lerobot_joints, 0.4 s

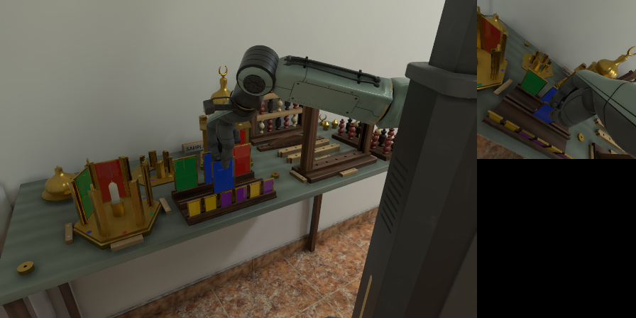R joints -88 -8 111 -29 -79 52, 179 408 110, 0 0 -100, 81 58 1, 0, tips 20 45 148, 31 63 150, 8 64 150, -13 48 73. Torso joints 753. Base. Camera -457 284 423, 89 12 -43, 13 -99 -1
{"j1.pos": -88.3, "j2.pos": -8.3, "j3.pos": 111.2, "j4.pos": -29.3, "j5.pos": -79.5, "j6.pos": 52.0, "grip.pos": 0, "thumb_x.pos": 19.5, "thumb_y.pos": 45.4, "thumb_z.pos": 148.1, "index_x.pos": 30.8, "index_y.pos": 63.4, "index_z.pos": 149.9, "middle_x.pos": 7.9, "middle_y.pos": 63.8, "middle_z.pos": 149.5, "ring_x.pos": -13.4, "ring_y.pos": 48.3, "ring_z.pos": 72.7, "t1.pos": 753.3, "forward.pos": 0.0, "left.pos": 0.0, "turn_left.pos": 0.0}

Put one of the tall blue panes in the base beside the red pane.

{"j1.pos": -87.7, "j2.pos": -8.1, "j3.pos": 115.6, "j4.pos": -27.7, "j5.pos": -82.4, "j6.pos": 47.3, "grip.pos": 0, "thumb_x.pos": 21.5, "thumb_y.pos": 59.4, "thumb_z.pos": 143.4, "index_x.pos": 29.2, "index_y.pos": 56.4, "index_z.pos": 147.0, "middle_x.pos": 7.6, "middle_y.pos": 58.1, "middle_z.pos": 147.0, "ring_x.pos": -13.4, "ring_y.pos": 50.0, "ring_z.pos": 68.4, "t1.pos": 753.4, "forward.pos": -0.1, "left.pos": 0.0, "turn_left.pos": 0.0}
